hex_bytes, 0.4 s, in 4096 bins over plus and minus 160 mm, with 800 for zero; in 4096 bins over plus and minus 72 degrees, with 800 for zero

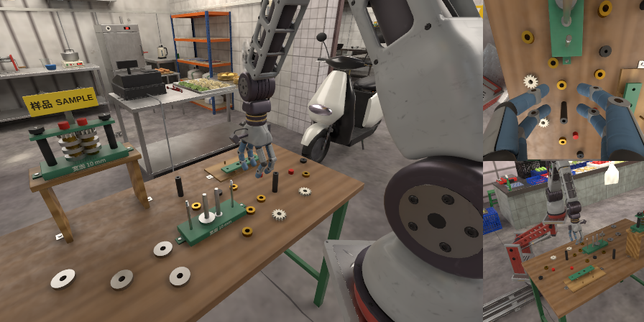R 39 382 640, 1 100 0, -63 1 77, 42, tips 19 -29 146, 18 29 147, -18 29 147, -18 -29 146. Base. Camera 516, -1 49 87, 100 2 0

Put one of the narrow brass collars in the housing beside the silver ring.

38B7D090C800800800A9B800800800800800800800800800800800800800800800
